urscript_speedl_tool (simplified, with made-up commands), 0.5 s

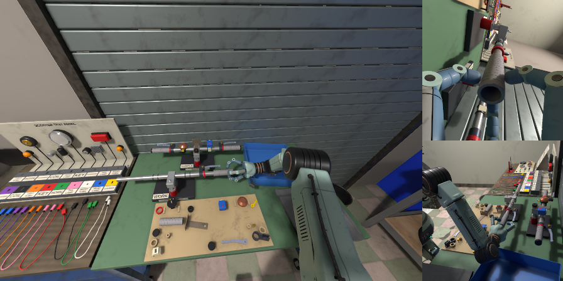R 89 625 484, -99 10 -6, -11 -96 25, 38, tips 0 -27 133, 23 13 133, -24 14 133. Base. Camera 740, 0 64 77, 100 0 0

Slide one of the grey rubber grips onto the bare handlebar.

speedl(in_tool([0.001, -0.001, -0.003, -0.03, -0.01, 0.00]), a=5)
rq_move(233)
set_thumb([0.000, 0.008, -0.008])
set_index([-0.017, -0.011, -0.014])
set_middle([0.016, -0.008, -0.013])
set_base([0.000, 0.000, 0.000])
